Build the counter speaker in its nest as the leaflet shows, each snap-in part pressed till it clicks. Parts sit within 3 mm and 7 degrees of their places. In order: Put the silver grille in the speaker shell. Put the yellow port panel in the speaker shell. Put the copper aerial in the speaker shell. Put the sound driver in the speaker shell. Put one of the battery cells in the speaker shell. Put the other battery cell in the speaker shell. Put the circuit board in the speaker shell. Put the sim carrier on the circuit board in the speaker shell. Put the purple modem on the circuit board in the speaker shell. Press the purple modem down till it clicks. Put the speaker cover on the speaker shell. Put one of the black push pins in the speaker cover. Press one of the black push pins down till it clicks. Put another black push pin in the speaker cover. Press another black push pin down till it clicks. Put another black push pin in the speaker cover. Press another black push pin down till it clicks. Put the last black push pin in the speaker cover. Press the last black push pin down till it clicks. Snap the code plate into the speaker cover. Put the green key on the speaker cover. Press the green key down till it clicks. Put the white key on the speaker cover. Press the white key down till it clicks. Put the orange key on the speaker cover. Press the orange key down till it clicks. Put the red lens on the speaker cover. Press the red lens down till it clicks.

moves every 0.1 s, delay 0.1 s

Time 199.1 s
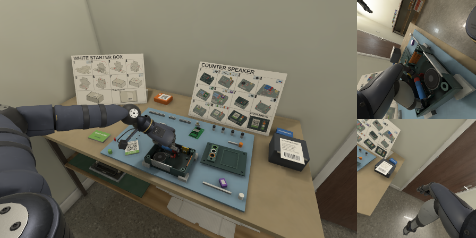C537 R627566285500600500554500584096t515488623i521606624m504606625r487607622l472604602e612508184 L491633375520591537410502543048t516496625i516410626m506456564r490458557l478459551e401564327 E533537

Lt497506499m500500506r500503504
Lt497506499m500500505r500502504
L500495501t496506499i499500500r500501505l500500502
L500485501
L499479502499496498500t496503499m500500501l500500502
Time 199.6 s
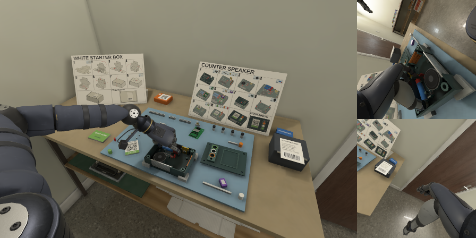C537 R627566285500600500554500584096t515488623i521606624m504606625r487607622l472604602e612508184 L491631375519591537410502543054t516502624i515408626m506457574r490460565l478461557e400563326 E533537

L497481504496488496500t496501499
L494486507494481494500t497499500l501500502
L491491509492477493500t501496501
L489494510491474492500t502495501
L489496511492473492500
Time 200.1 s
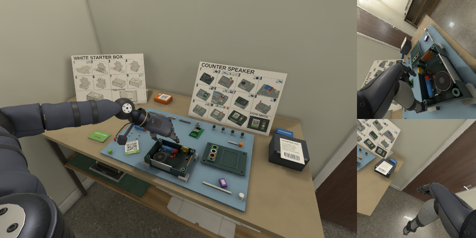C537 R627566285500600500554500584096t515488623i521606624m504606625r487607622l472604602e612508184 L488623378517593533402514512053t513501624i515408626m506457574r490460566l479461559e395562321 E533537

L488496512492473493500
L488496513492472493500
L488497513492472493500
L487498513492472494500
L487498513493472494500
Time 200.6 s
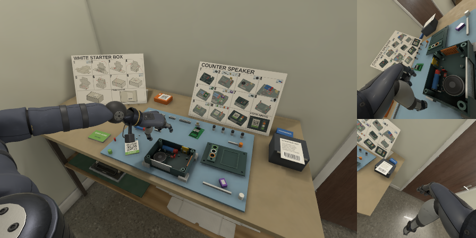C537 R627566285500600500554500584096t515488623i521606624m504606625r487607622l472604602e612508184 L481622385514595527412525459051t514498625i515408626m506457574r490460566l479461559e391562316 E533537

L487498513493472495500
L487498514493472495500
L487498515493471495500
L487499514494471496500
L488499514494471496500
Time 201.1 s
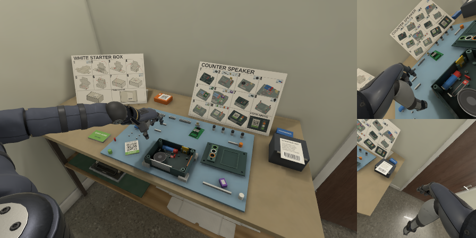C537 R627566285500600500554500584096t515488623i521606624m504606625r487607622l472604602e612508184 L474621392511597520449523417051t514498625i515408626m506457574r490460566l479461559e392562317 E533537

L488499514494471497500
L487500514494471497500
Re500501500 L487500513494472497500e512498514
L487501513494472498500
L488500514495471499500
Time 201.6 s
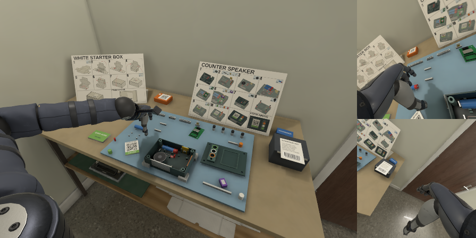C537 R627566285500600500554500584096t515488623i521606624m504606625r487607622l472604602e612508184 L466620399508599514501514401051t515498625i515408626m506457574r490460566l479461559e398561324 E533537

L488502513495471499500
L488501513495471499500
L488502513495471500500
L488503512495471500500
L489503512495472500500e525498518
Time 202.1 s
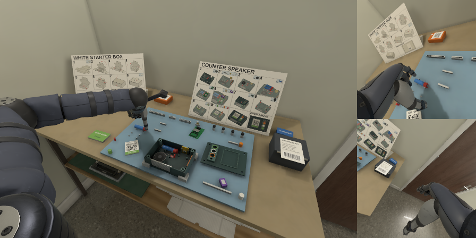C537 R627566285500600500554500584096t515488623i521606624m504606625r487607622l472604602e612508184 L459621407504600507554504416051t515498625i515408626m506457574r490460566l479461559e409562333 E533537

L490503511495473501500e526498517
L491503510496475501500e526500516
L493505508497478501500
L495504506498482502500
L496505503499487502500
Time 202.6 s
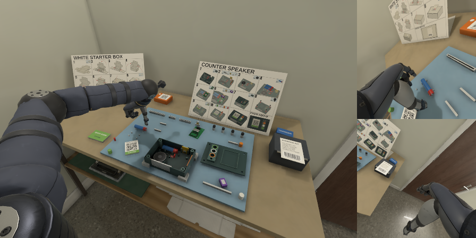C537 R627566285500600500554500584096t515488623i521606624m504606625r487607622l472604602e612508184 L454623412501600501586500450051t515498625i515408626m506457574r490460566l479461559e421562341 E533537

L498507501499492501500
L499506501499496500500
L500503500
hold
hold
